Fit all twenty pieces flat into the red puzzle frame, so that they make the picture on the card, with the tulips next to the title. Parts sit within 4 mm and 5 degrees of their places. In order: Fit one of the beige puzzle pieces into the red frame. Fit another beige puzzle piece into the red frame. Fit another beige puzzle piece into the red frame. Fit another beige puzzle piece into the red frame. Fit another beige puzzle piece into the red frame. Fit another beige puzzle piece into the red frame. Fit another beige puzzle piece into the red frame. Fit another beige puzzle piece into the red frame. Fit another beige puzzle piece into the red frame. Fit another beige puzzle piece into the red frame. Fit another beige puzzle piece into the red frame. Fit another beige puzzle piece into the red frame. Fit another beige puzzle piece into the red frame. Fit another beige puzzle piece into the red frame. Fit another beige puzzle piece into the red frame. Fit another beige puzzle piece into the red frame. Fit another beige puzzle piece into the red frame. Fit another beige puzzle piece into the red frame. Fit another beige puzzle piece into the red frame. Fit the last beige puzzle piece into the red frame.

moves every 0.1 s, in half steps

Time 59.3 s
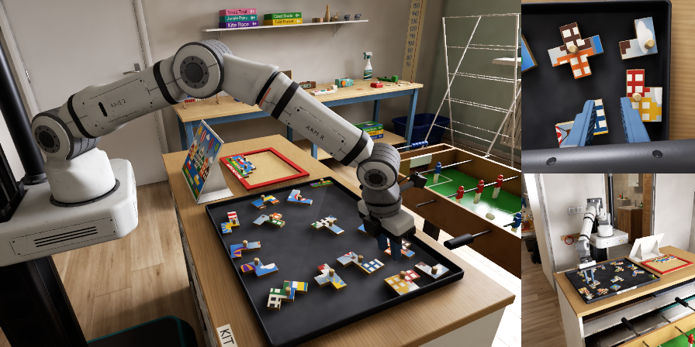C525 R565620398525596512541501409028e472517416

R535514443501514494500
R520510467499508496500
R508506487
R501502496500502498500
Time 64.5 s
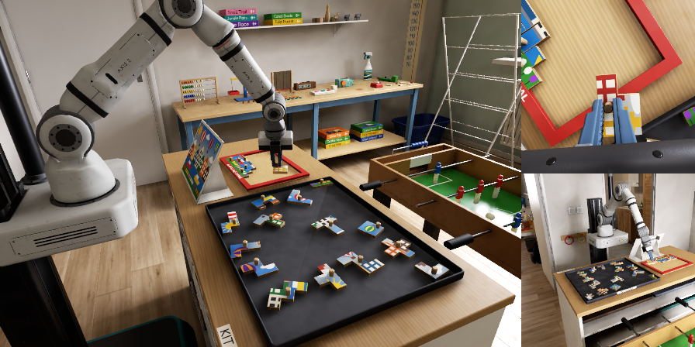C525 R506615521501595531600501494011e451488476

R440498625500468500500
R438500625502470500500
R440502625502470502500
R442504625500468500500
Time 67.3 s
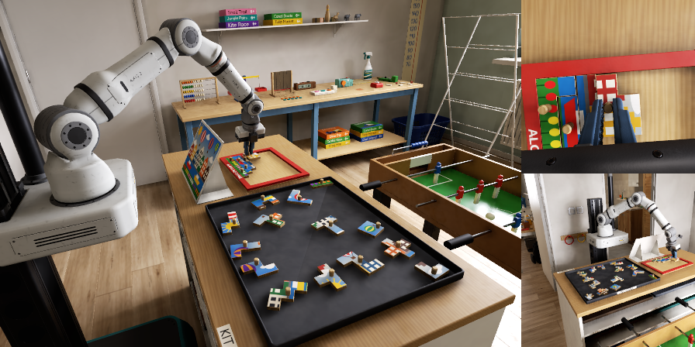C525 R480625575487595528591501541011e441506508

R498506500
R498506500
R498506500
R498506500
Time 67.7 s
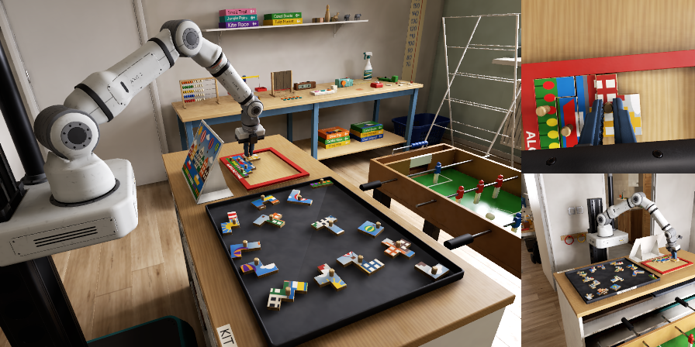C525 R480627575487595528591501540011e442507508

R498504500
hold
hold
R500500500500500500510
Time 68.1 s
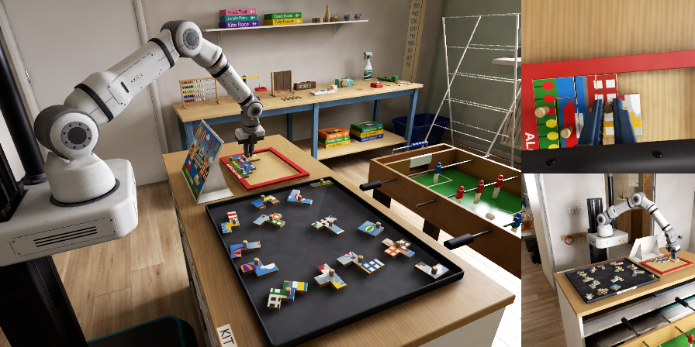C525 R480627575487595528591501541011e442507509

R500500500500500500509
hold
hold
R500498500
R500494500
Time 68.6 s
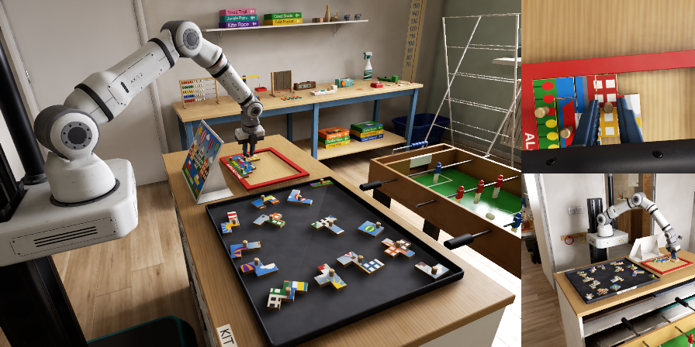C525 R480627575487595528591501541020e442507509

R500486500
R500476498
R503468496
R512466486496500499500
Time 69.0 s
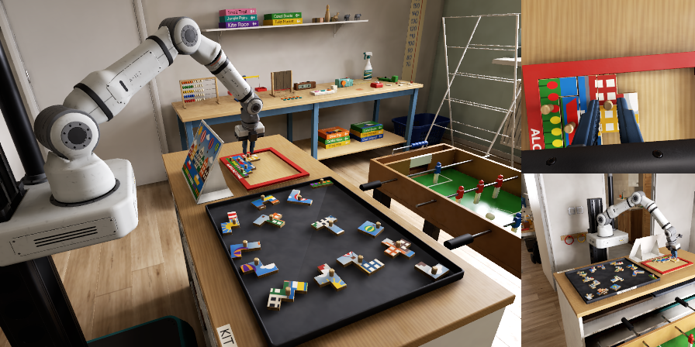C525 R480624575487595528591501541020e441505507

R525468472492500497509
R546474453487498494500
R566480433481498490500
R583490412474500489500
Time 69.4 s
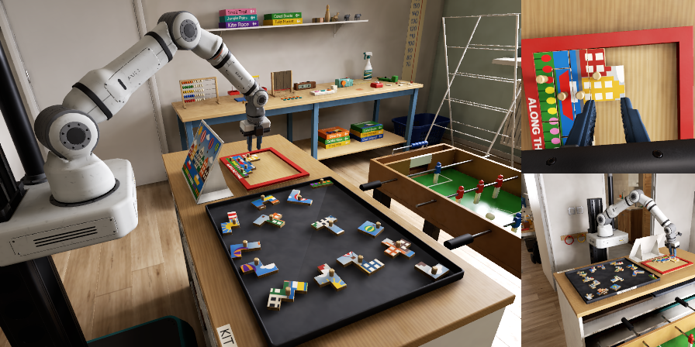C525 R488618566490598519591501541029e443502503

R594496403472500488500
R599502396472500488500
R599502396470500486500
R599500396470500486500
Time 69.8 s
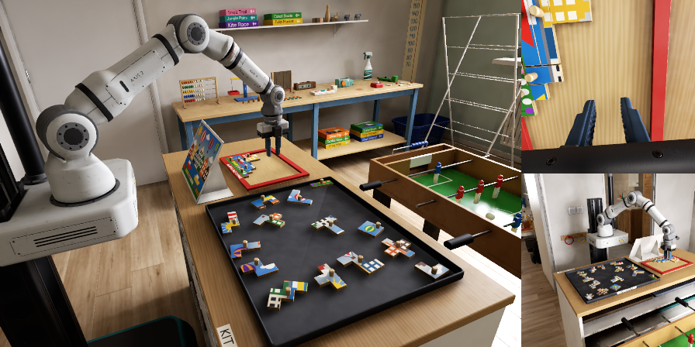C525 R508618546499600500591501541029e450504498

R599500396470498486500
R601502394470498486500
R601506396470500486500
R595510398470500486500
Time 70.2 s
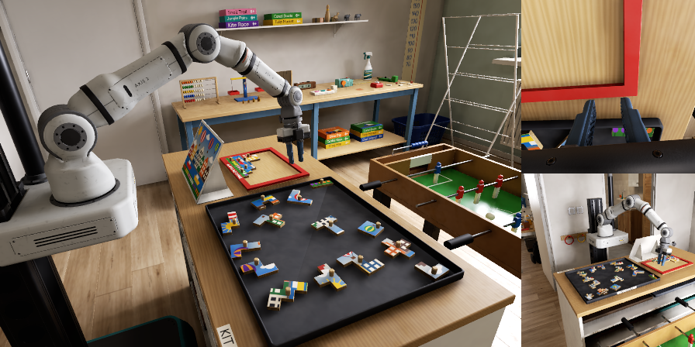C525 R526618528507598483591501542029e457511493

R588514405472500488500
R572514424476498489500
R555514444483500492500
R534512467489500493500
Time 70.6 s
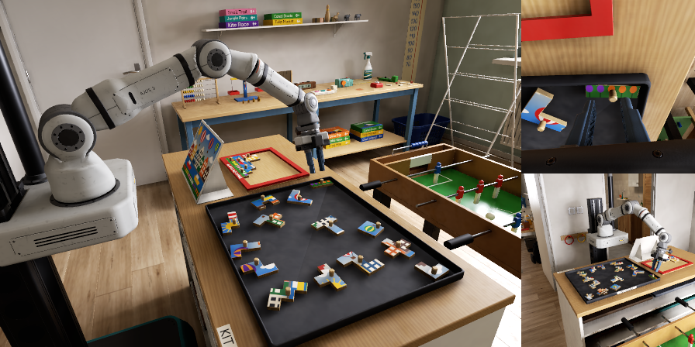C525 R542620511514593466591501542029e464521490

R516508482
R505502495
hold
R500500500
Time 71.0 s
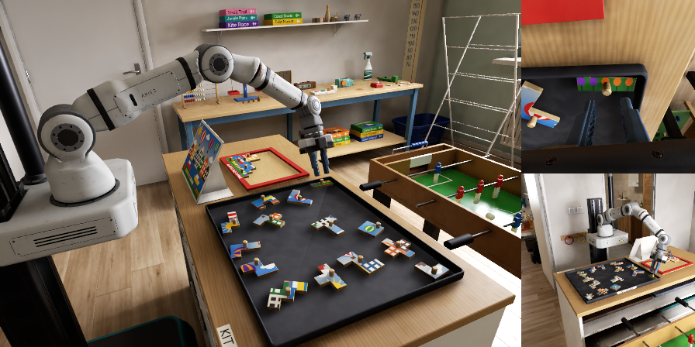C525 R546622507516592463591501542029e465523489

hold
hold
R500506500
R500514500
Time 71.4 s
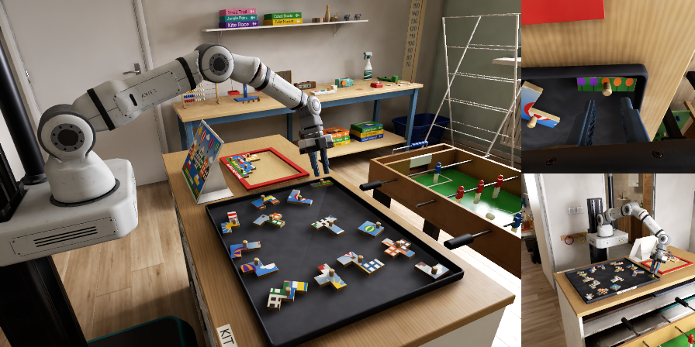C525 R546622507516592463591501542029e465523489

R500522500
R500524500
R498522500
R498516500
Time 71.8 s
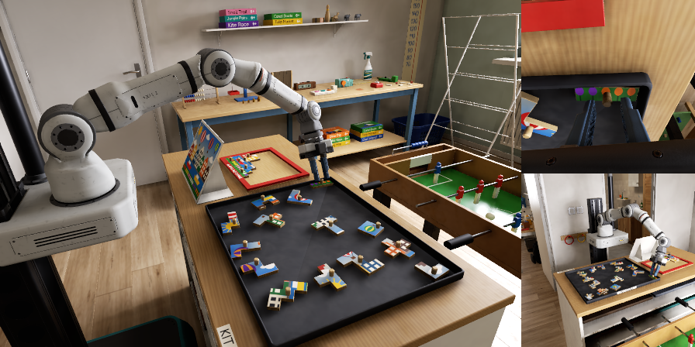C525 R546627507516592463591501542029e466526489

R500510500
hold
R500500500
R500498500500500500472
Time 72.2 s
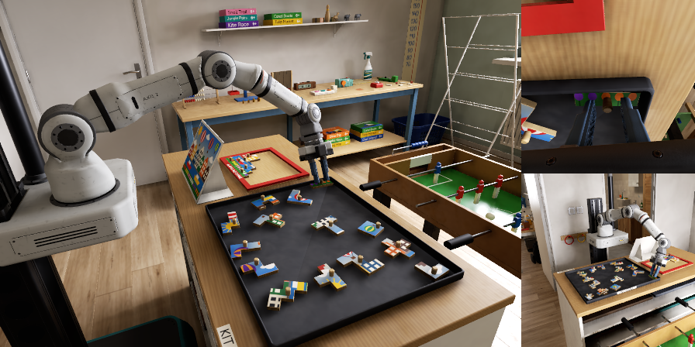C525 R546628507516592463591501542029e466527490

hold
hold
hold
hold
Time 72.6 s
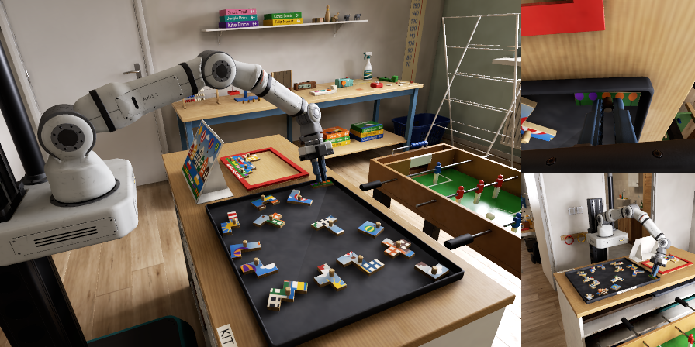C525 R546628507516592463591501542011e466527490

hold
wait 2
R498490500
R498482500
R498468500
